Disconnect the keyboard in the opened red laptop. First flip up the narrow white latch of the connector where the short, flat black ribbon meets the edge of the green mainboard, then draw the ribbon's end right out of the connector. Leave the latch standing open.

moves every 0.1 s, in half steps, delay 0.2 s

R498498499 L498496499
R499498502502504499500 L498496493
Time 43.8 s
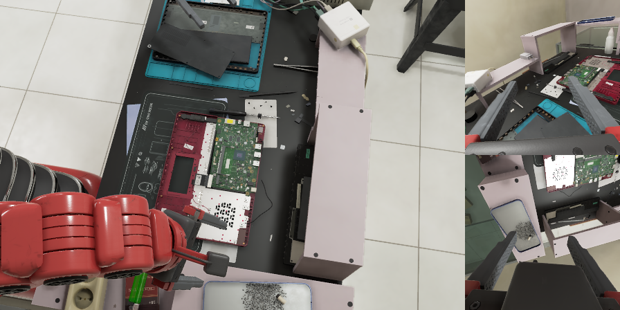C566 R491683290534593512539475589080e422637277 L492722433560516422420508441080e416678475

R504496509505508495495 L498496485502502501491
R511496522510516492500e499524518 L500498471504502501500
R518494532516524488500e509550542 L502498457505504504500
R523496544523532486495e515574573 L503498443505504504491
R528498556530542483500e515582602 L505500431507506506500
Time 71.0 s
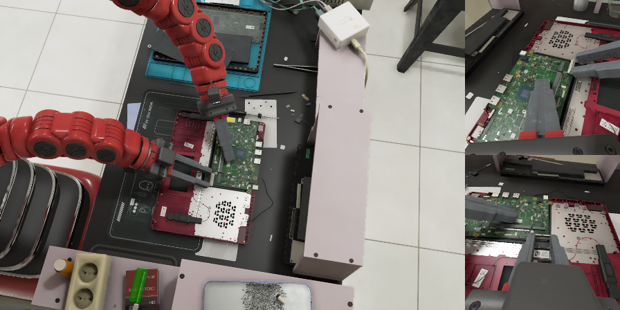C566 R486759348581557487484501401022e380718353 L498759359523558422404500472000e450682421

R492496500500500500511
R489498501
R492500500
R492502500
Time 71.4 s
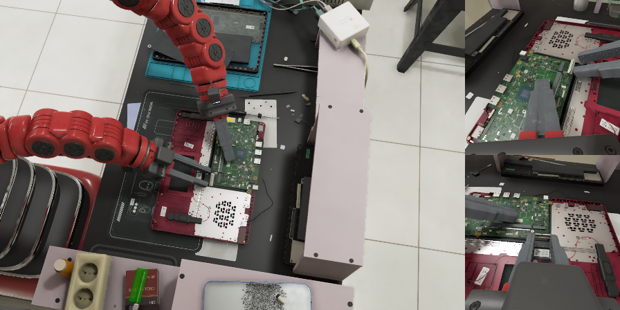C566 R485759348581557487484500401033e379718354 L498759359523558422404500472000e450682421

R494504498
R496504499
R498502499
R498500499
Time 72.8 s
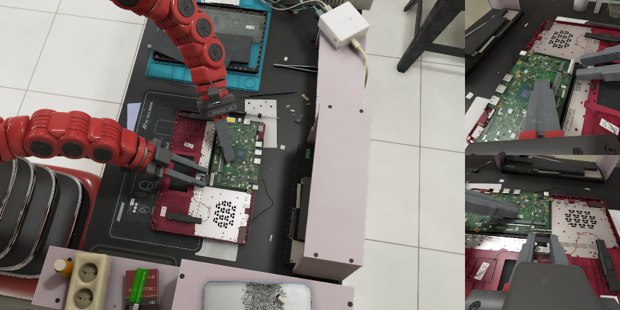C566 R484760348581557487484500401021e379719354 L498759359523558422404500472000e450682421

hold
R496496499
hold
R494494500
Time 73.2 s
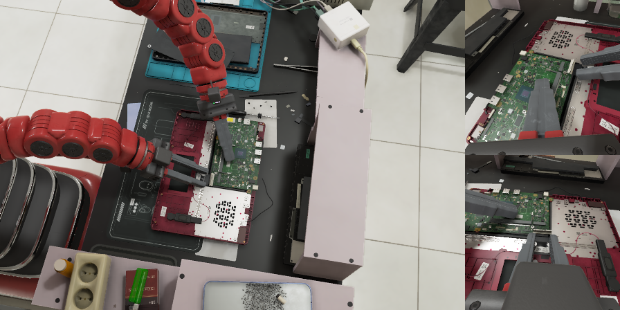C566 R484760348581557487484500401021e378719354 L498759359523558422404500472000e450682421

R492494500
R489494501
R489496501501500498503
R492498500
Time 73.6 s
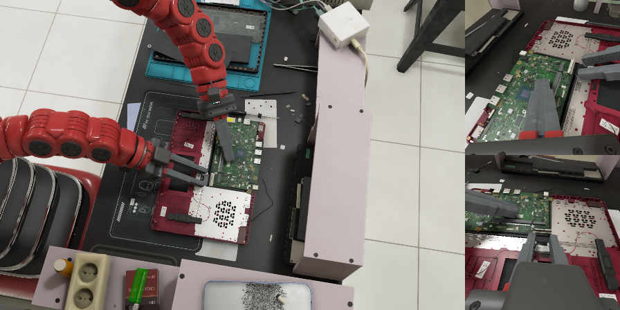C566 R483759348581557487484500401021e377718354 L498759359523558422404500472000e450682421

R494500498
hold
R496498499
hold
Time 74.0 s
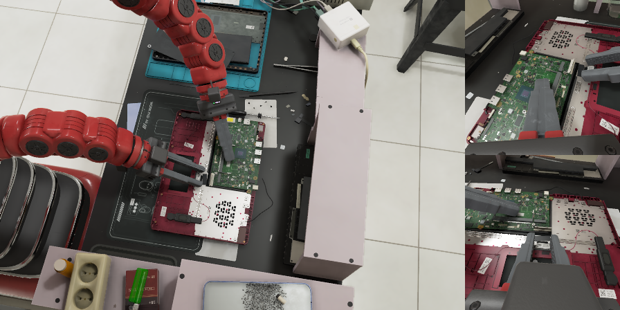C566 R482759349581557487484500401024e376719354 L498759359523558422404500472000e450682421

hold
hold
hold
hold
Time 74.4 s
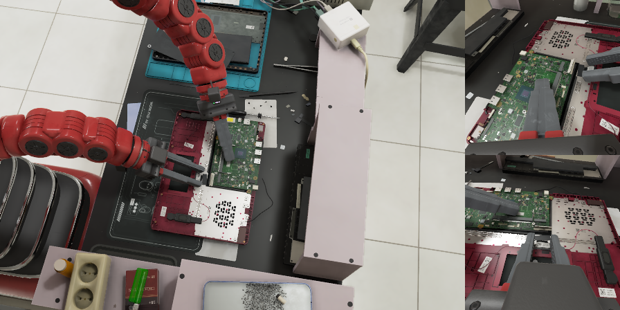C566 R482759349581557487484500401024e376719355 L498759359523558422404500472000e450682421

R499498498500500500514
hold
hold
hold
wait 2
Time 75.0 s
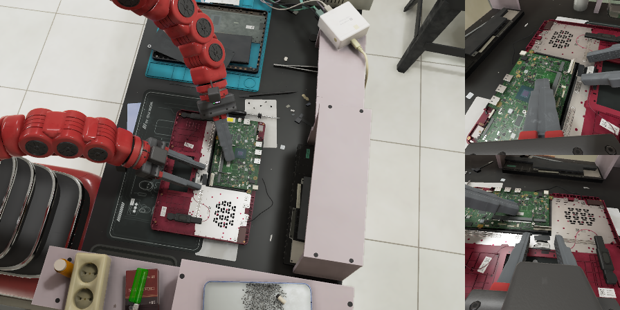C566 R482759349581557487484500401038e376719354 L498759359523558422404500472000e450682421

R498494499 L499492498
R498486499 L499486498
R496470501 L498470501
R492454500 L496452507
R485442502 L494438513
R479436502 L490434520
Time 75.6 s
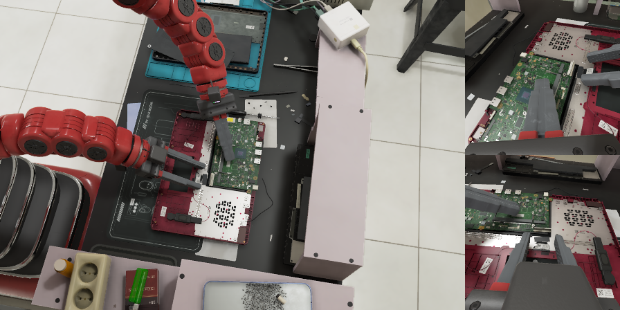C566 R482756349581557487484501401038e375716356 L498757359523558422404500472000e450678422

R474434503 L487436523498500499530e483448522
R470438504 L490438530e477458529
R472448503 L488448528e477474529
R477462502 L492462523500502500500e486478521
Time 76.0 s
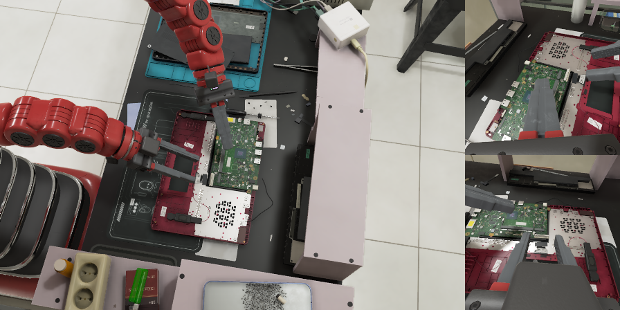C566 R478746350581557488484501401038e372711360 L497746363524558422404501471000e447667425

R485476500 L494476513
L495488505
R496496499
hold
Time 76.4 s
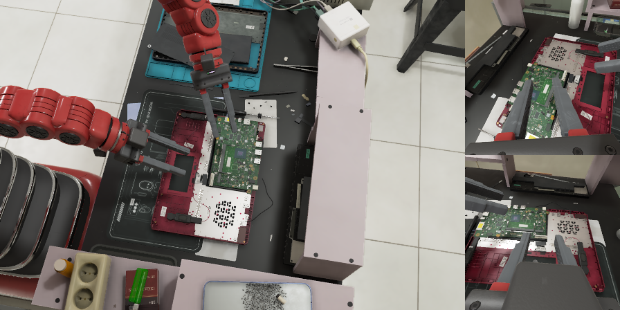C566 R475739350581557487484501401038e369708361 L496740367523558422404501472030e445664428

hold
hold
hold
hold
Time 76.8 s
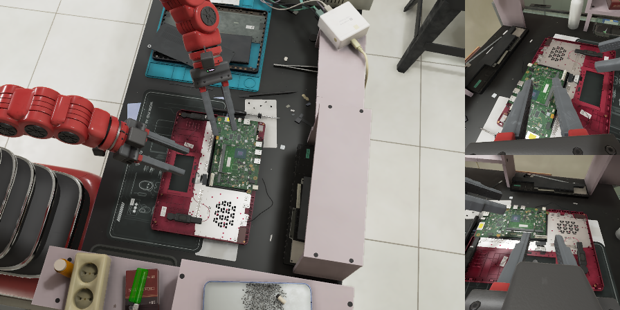C566 R474739350581557487484500401038e369708361 L496739367523558422404500472030e445664428

L499496498
hold
hold
L497496497
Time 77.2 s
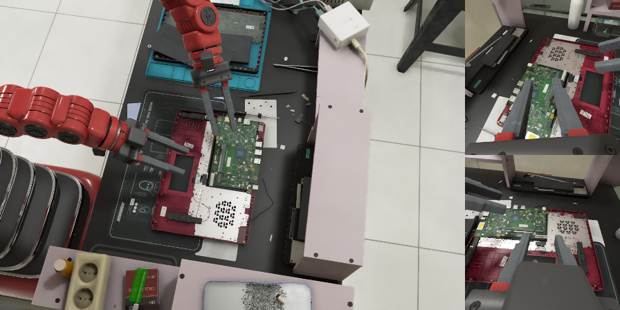C566 R474739350581557487484500401038e369708361 L496739367523558422404500472030e445664428

hold
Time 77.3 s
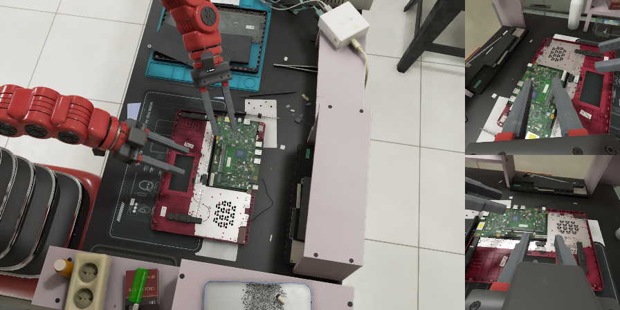C566 R474739350581557487484500401038e369708361 L496739367523558422404500472030e445664428

hold
hold
hold
hold
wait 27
done
